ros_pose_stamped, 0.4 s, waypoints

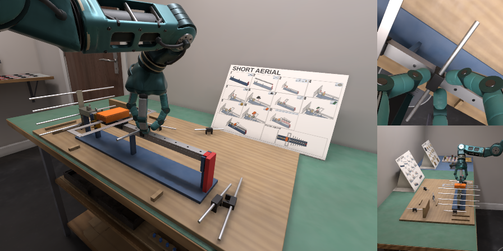R 580 -28 126, 1 6 -100, 7 -100 -6, 22, tips 0 -23 152, 15 9 151, -15 9 151. Base. Camera 268 -361 315, 77 51 -38, 56 -82 5
pose: {position: {x: 0.5797, y: -0.0284, z: 0.1258}, orientation: {x: -0.999, y: -0.035, z: -0.006, w: 0.030}}
gripper: {position: 0.0218}
thumb: {thumb_x: 0.0000, thumb_y: -0.0233, thumb_z: 0.1520}
index: {index_x: 0.0149, index_y: 0.0086, index_z: 0.1514}
middle: {middle_x: -0.0148, middle_y: 0.0085, middle_z: 0.1506}
base: {forward: 0.0000, left: 0.0000, turn_left: 0.000}

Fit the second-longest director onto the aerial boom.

pose: {position: {x: 0.5772, y: -0.0243, z: 0.1422}, orientation: {x: -0.999, y: -0.035, z: 0.000, w: 0.002}}
gripper: {position: 0.0169}
thumb: {thumb_x: 0.0000, thumb_y: -0.0178, thumb_z: 0.1526}
index: {index_x: 0.0133, index_y: 0.0074, index_z: 0.1528}
middle: {middle_x: -0.0142, middle_y: 0.0078, middle_z: 0.1528}
base: {forward: 0.0001, left: 0.0000, turn_left: 0.000}
